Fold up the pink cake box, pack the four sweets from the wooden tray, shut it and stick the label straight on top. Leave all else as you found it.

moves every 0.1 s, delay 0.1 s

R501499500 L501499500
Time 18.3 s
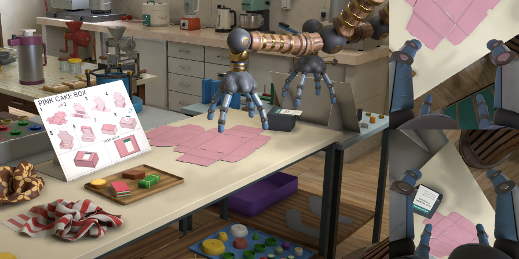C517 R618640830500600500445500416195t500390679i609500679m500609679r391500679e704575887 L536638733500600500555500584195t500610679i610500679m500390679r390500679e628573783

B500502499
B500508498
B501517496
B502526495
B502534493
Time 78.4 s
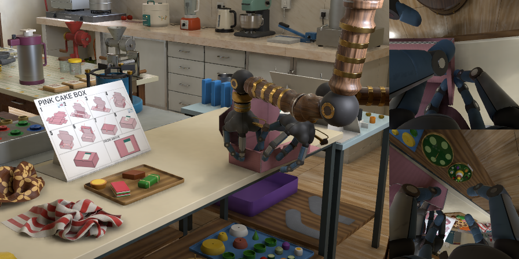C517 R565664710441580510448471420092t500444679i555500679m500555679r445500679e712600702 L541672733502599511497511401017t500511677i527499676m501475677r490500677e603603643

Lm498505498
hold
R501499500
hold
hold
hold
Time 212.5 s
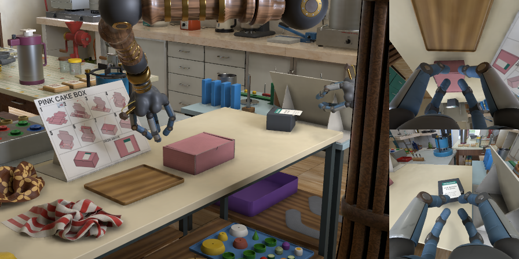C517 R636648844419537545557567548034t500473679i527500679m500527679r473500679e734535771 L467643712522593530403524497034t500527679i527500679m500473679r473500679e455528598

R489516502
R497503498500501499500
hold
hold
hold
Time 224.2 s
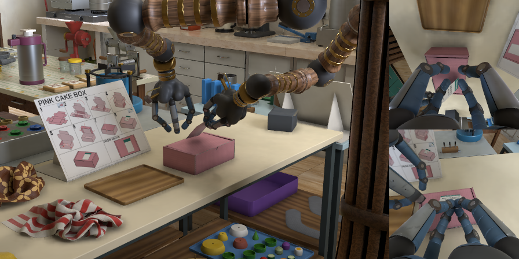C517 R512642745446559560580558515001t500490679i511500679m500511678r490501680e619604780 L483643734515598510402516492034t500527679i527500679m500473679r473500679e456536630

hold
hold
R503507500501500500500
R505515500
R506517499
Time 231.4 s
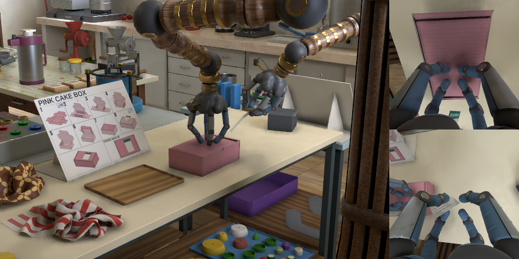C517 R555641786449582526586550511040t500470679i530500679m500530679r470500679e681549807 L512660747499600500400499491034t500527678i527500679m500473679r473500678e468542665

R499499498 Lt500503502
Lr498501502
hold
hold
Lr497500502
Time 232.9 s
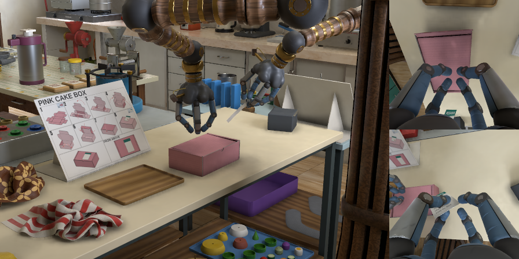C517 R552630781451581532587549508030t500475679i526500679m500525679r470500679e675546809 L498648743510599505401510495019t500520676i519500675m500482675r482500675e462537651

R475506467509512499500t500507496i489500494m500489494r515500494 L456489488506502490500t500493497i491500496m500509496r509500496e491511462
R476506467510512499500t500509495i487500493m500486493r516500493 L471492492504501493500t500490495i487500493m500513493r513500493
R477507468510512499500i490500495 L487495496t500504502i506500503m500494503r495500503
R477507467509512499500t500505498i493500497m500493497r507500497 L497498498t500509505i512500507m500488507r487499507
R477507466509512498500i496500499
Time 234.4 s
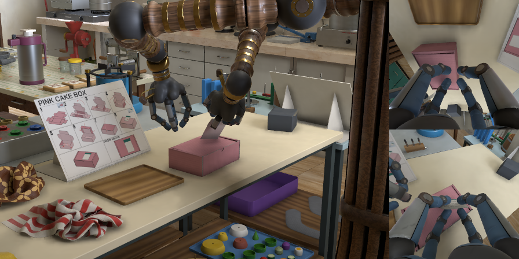C517 R520638742484561578586547481031t500476679i524500679m500527680r477500679e564551775 L481644739523597512403523498028t500524679i523500679m500476679r476500679e457540632

hold
hold
Rm501499500
Rm501498500
Rm500497499
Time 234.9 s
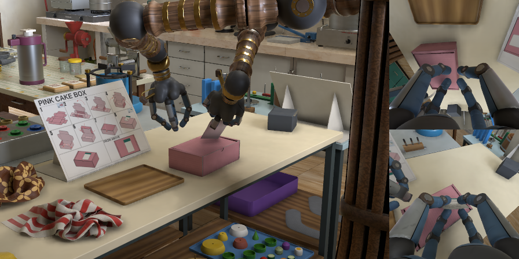C517 R521638742484561577586547481032t500476679i524500679m500528680r477500679e564551776 L481643739523597512403523498028t500524679i523500679m500476679r476500679e457540632

Rm500497499
Rm500497499
hold
Rm500498499
hold
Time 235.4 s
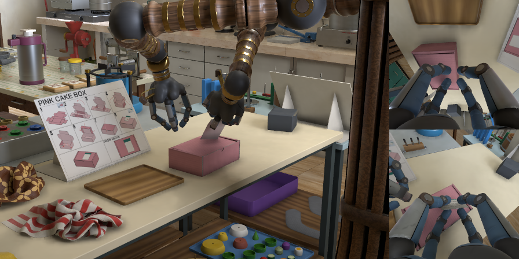C517 R521638742484561577586547481028t500476679i524500679m500524679r477500679e564551776 L481643739523597512403523498028t500524679i523500679m500476679r476500679e457540632

R502499501
R503499501
hold
hold
R502501501499498503500m499500500e500493502
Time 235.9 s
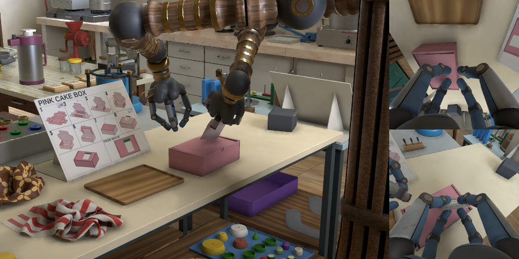C517 R521638742484561577586547481027t500476679i524500679m500523679r477500679e565551776 L481643739523597512403523498028t500524679i523500679m500476679r476500679e457540632

R502501502498496505500
R502500502498495506500e502486506
R503501502498495506500e501485505
R503501502498495506500
R502501502497495506500
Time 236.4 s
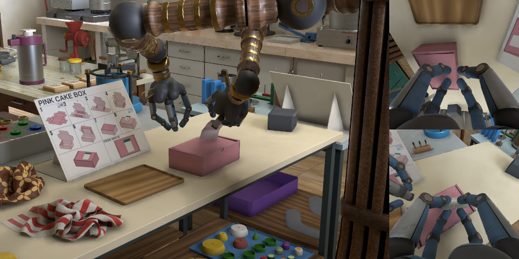C517 R521639743472561574583554486027t500476679i524500679m499523679r477500679e565546778 L481644739523597512403523498028t500524679i523500679m500476679r476500679e457540632

R502501502497495506500
R503501502498494506500
R502501501498494506500m501501501
R502501502498495505500
R502500501498497503500
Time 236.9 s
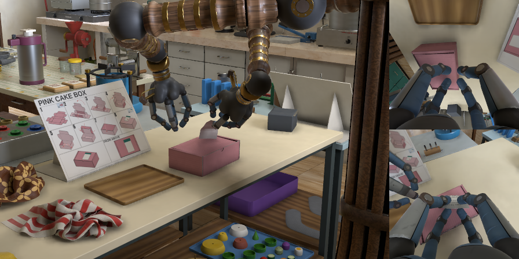C517 R521640744458561567577563492028t500476679i524500679m500524679r477500679e569543782 L481643739523597512403523498028t500524679i523500679m500476679r476500679e457540632

hold
hold
R501500500m500499499
hold
hold
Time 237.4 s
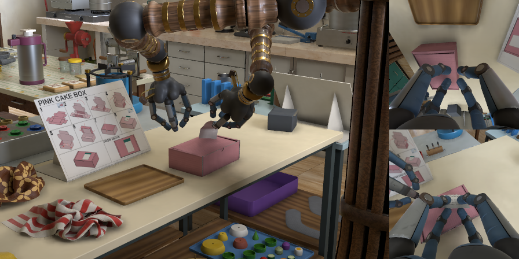C517 R521640744456561566577564492028t500476679i524500679m500524679r477500679e570543784 L481644739523597512403523498028t500524679i523500679m500476679r476500679e457540632

hold
hold
R505499498501495499500m499501500
R508498496502489497500
R509498496503487496500
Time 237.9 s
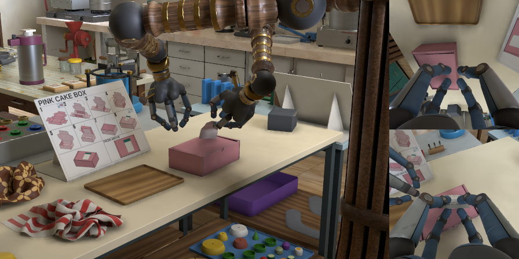C517 R522640743453561564578563497028t500476679i524500679m500524679r477500679e570542784 L481644739523597512403523498028t500524679i523500679m500476679r476500679e457540632

R510499496503487496500
R510499497503488496500
R510499497503488497500
R510501498503487497500
R509502499503488497500m501500501
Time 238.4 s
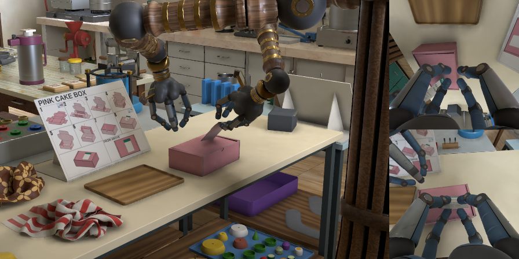C517 R526639741443561555580557520028t500476679i524500679m499524679r477500679e569534784 L481644739523597512403523498028t500524679i523500679m500476679r476500679e457540632

R506501499502493498500
hold
Rm500499500
hold
hold
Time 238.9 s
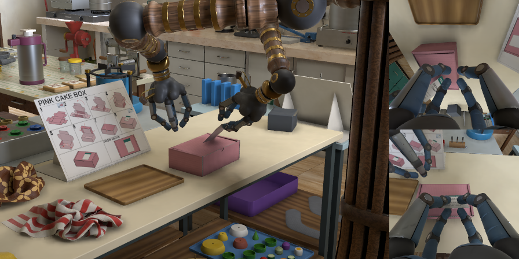C517 R528640741440561551579554529028t500476679i524500679m500524679r477500679e569531784 L481644739523597512403523498028t500524679i523500679m500476679r476500679e457540632

hold
Rm500500499
hold
hold
hold
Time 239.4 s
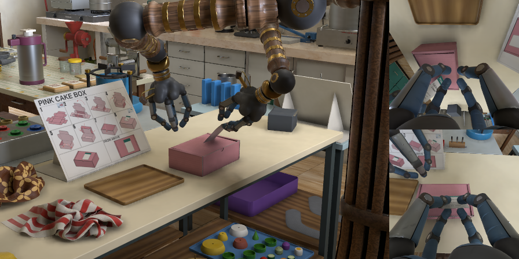C517 R528640741440561551579554529027t500476679i524500679m500523678r477500679e569531784 L481643739523597512403523498028t500524679i523500679m500476679r476500679e457540632

hold
R505504498501500500500
R509509497502500500500m499500500
R510511496502500501500
R509512496503500501500
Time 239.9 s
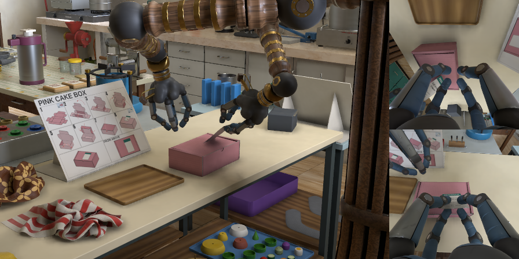C517 R530643740440560552579554530028t500476679i524500679m500523678r477500679e568534783 L481643739523597512403523498028t500524679i523500679m500476679r476500679e457540632

R508512496e494515491
R508512497502500500500m500500501
R508511497503500500500
R506511497e499516495
R500507500501500500500m501500500e502508500
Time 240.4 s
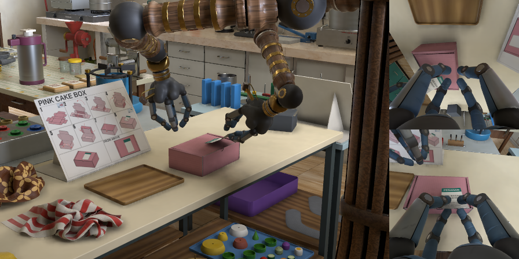C517 R534649738439557555579553533028t500476679i524500679m499524679r477500679e565543779 L481644739523597512403523498028t500524679i523500679m500476679r476500679e457540632

R495503503
R492501503
R491500503
R491500504
R492500504
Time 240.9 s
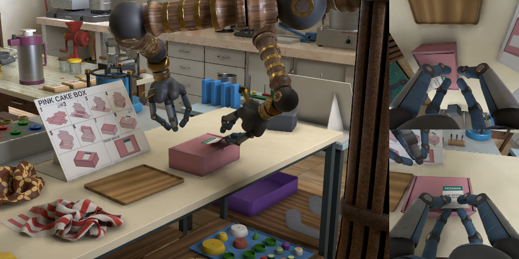C517 R529651740439557555579552533028t500476679i524500679m500524679r477500679e565543779 L481644739523597512403523498028t500524679i523500679m500476679r476500679e457540632

R492500504m500500499
R492500504
R495500502
Rm500501500
hold
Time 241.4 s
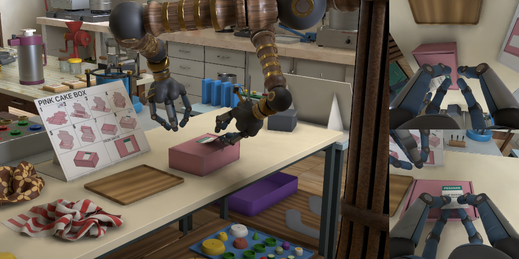C517 R525652741439557555579552533027t500476679i524500679m500523678r477500679e565542779 L481644739523597512403523498028t500524679i523500679m500476679r476500679e457540632

hold
hold
hold
hold
R500500499m499500501
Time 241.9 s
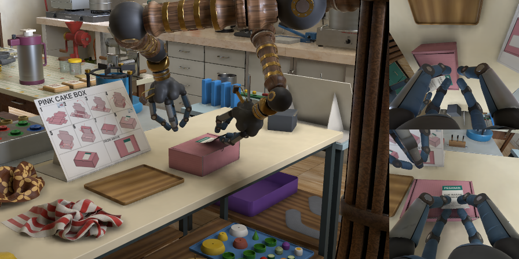C517 R525652741439557555579552533028t500476679i524500679m500524678r477500679e565542779 L481643739523597512403523498028t500524679i523500679m500476679r476500679e457540632

R498500498
R497499497
R497499497m500499500
R497499498
R497499498
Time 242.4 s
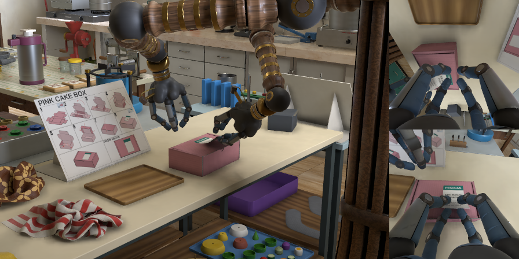C517 R524652740439557555579552533028t500476679i524500679m499524679r477500679e564542778 L481644739523597512403523498028t500524679i523500679m500476679r476500679e457540632

hold
hold
Rm501500499
hold
hold
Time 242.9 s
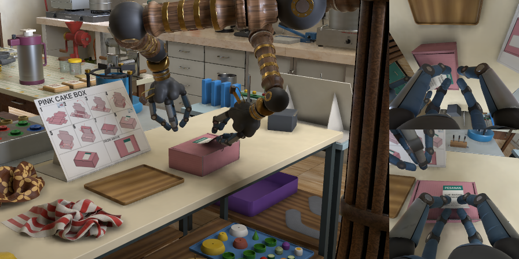C517 R523651740439557555579552533027t500476679i524500679m500523678r477500679e564542778 L481643739523597512403523498028t500524679i523500679m500476679r476500679e457540632

R501500500
hold
hold
hold
R500499499500501500500m500500501 L514503506497499503500t500503500i504500500m500496500r496500500
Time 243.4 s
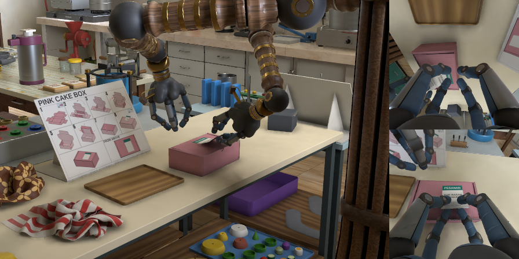C517 R523652740439557555579552533028t500476679i524500679m500524678r477500679e564542778 L481644739523597512403523498028t500524679i523500679m500476679r476500679e457540632

R498499498500502500500 L527506511494498506500
R498500498500502500500m499500501 L533507514493497507500m500497500e510491542
R498500498500502501500 L532507514493497507500t500501500
R498499498500502501500 L531507514493497507500
R497499498500502500500 L529508512493497507500
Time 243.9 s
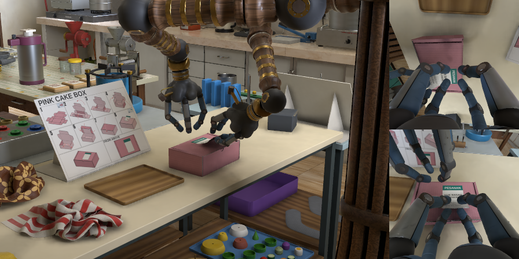C517 R521652739441557557579553530028t500476679i524500679m500524679r477500679e563544777 L495647745512599502401512491034t500527679i527500679m500473679r473500679e460537648

Rm500500499 L524509511496498506500
L519512510498499505500e514504528
R501499499 L515515508501500504500e511507520
L512514507502500503500e508508513
L507509504502500502500
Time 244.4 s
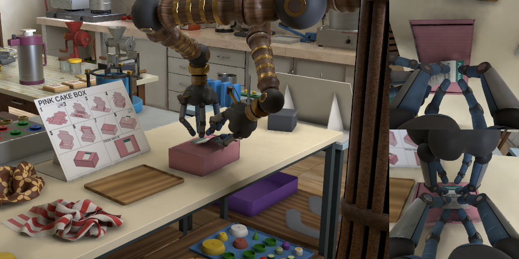C517 R520652739442557558580553529028t500476679i524500679m500524679r477500679e563544776 L505654751502600498401502488034t500527679i527500679m500473679r473500679e468538664

Rm501500500
hold
hold
hold
hold
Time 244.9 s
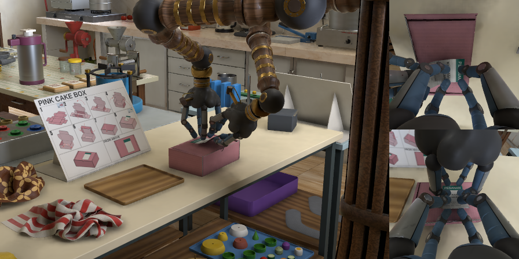C517 R520652739442557558580553529028t500476679i524500679m500524679r477500679e563544776 L506656752501600499401501488034t500527679i527500679m500473679r473500679e469539666

hold
R501500499m500500501 L501502499
R501501499 L501505499
R501502499 L501507499
R501502500m499500500 L501507500
R501502500 L501506500
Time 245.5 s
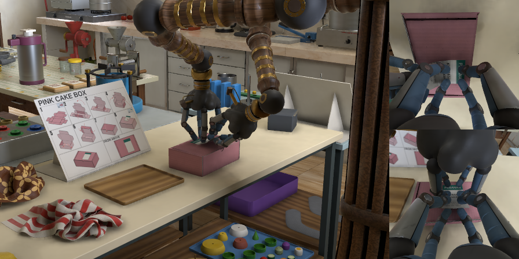C517 R520652738442557558580553529028t500476679i524500679m500524680r477500679e563545776 L506659751501600499401501488034t500527679i527500679m500473679r473500679e469541666

Rm500499499 L501506499
R501500499 L501506499
R501500499
Lt500502501r499501501
hold
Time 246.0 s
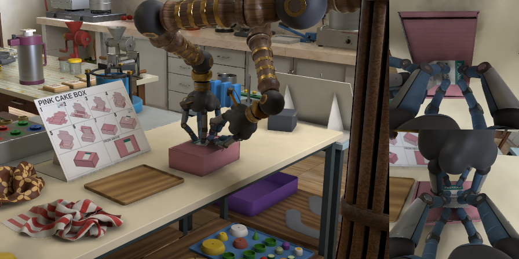C517 R520653738442557558580553529028t500476679i524500679m500524679r477500679e563545776 L506659752501600499401501488033t500526678i527500679m500473679r474499678e469542666

hold
Lt500503502r498502501
hold
Lt500504502r498502502
hold
Lr497503502
L501505498t500505502
Lt500505503
hold
Lr496502502
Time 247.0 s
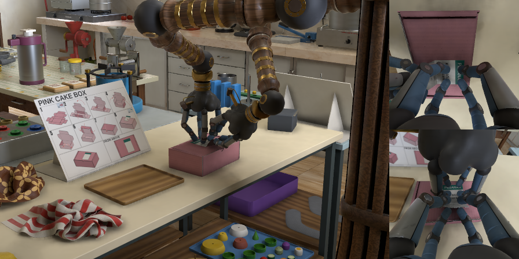C517 R520653738442557558580553529028t500476679i524500679m500524679r477500679e563545776 L506659752500600500401500488033t500526678i527500679m500473679r474500679e469542666

R500500500 Lr496502502
hold
Lt500506503
hold
R501499499 Lr495502502
R502499498 Lt500507503
R504499497
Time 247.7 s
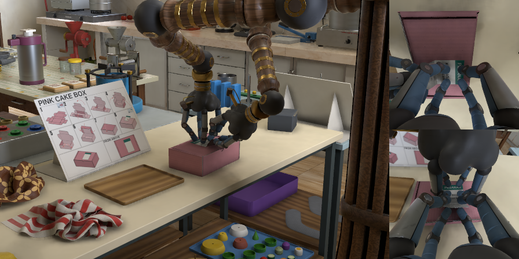C517 R520653738442557558580553529028t500476679i524500679m500524679r477500679e563545776 L506659752500600500401500488033t500526679i527500679m500473679r474500679e469542667

R504500497
R503500498
Lt500507503
Lr495501502
Lt500508503
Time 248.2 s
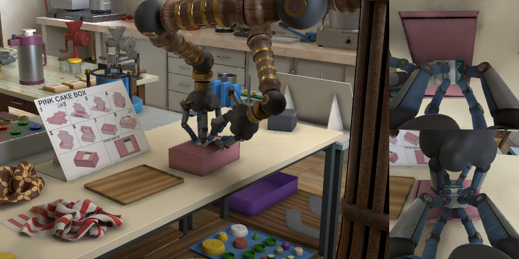C517 R522653737442557558580553529028t500476679i524500679m500524679r477500679e562546775 L506659752500600500401500488034t500526679i527500679m500473679r473501679e469542667

hold
Lr494500502
Lr494500503
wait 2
R503500498
R504501496 Lt500508504r494499503
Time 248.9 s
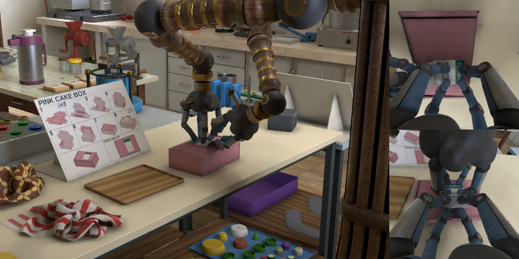C517 R522653737442557558580553529028t500476679i524500679m500524679r477500679e562546775 L506659752500600500401500488034t500527678i527500679m500473679r473501679e469542666

R505501496
R505501497
R503500498
Lt500509503
Lr493499502
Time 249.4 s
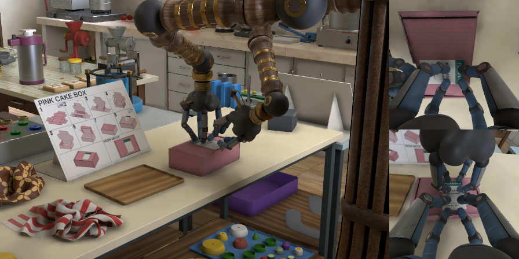C517 R524654736442557558580553529028t500476679i524500679m500524679r477500679e562548774 L506659752500600500401500488034t500527679i527500679m500473679r473501679e469542666

hold
Lr493498503
Lt500509504
hold
Lr493498503
hold
Lr493497503
R502499500t500497500i503500500m500503500r497500500
R509497504498500500500t500494500i506500500m500506500r494500500
R518494509495500500500r494500500
R529491514492500500500
R536489518490500500500 L501504498
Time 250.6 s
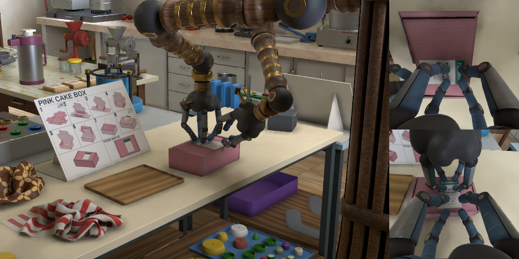C517 R531651739442561554580554525039t500471679i529500679m500529679r471500679e568543782 L506659752501600500401501488034t500527678i527500679m500473679r473500679e469542666

R535488522490499499500e540474538 L502499497
R530489525491499498500e553478542 L503492497
R525490529492498498500e566476546 L506490494t500505502
R519490536492497497500e570467540 L512492490t500496499r503501499
R517490541492497496500e569454532 L517496486500500501500t500493497r506502498
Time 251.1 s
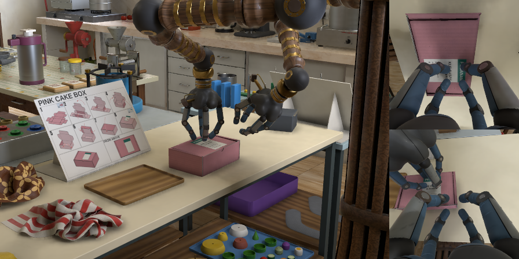C517 R545647752443570542581555518039t500470679i530500679m500529679r470500679e590534800 L508656750501600499401501488043t500535682i527500679m500473679r467498681e468540665

R517489546491497495500e569444523 L518499485t500493497
R517489551490496495500e568436514 L519501484
R515490547491496495500e564448507 L514504488501500500500
R512492536492497496500e558470504 L506507494r501500499
R506494521e537487502 L501509497
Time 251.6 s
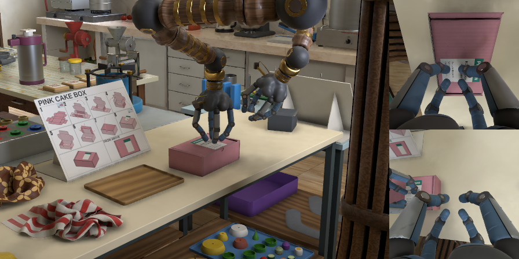C517 R554642777447581527585550515039t500470679i530500679m500530679r470500679e627506811 L516657744500600500401500488035t500528679i527500679m500473679r472500680e468539664

R502497508e514496501 L501510498
R499499500500500500500e500500500 L500507498
R499499499e498500500
Re499501500
L501503498r499501501
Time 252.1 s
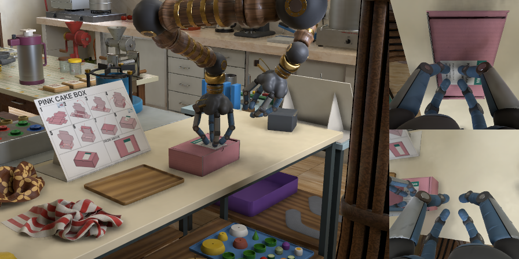C517 R555641781448582524585550514039t500470679i530500679m500530679r470500679e637503811 L516660743499600500401499488034t500526678i527500679m500473679r473499678e468541665

hold
Lr499501501
Lt500501501
hold
R499500498 Lr498501501
Lt500502501
R499499498
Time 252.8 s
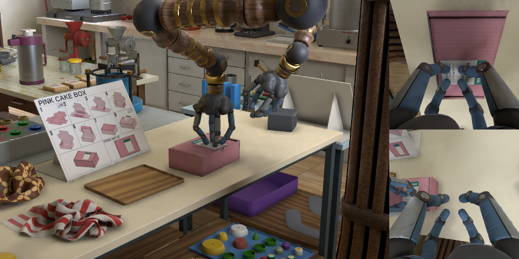C517 R555641781448582524585550514039t500470679i530500679m500530679r470500679e638503812 L517660743499600500401499488034t500527678i527500679m500473679r473500678e468541665

hold
hold
L500486498e499491500
L498471496t500505502i503500500m500497500r494501502e495481495
L489467486502499498500t500509500i509500500m500491500r491500500e487481477
L481474473505499497500t500513499i514500500m500486500r487500499e480485458
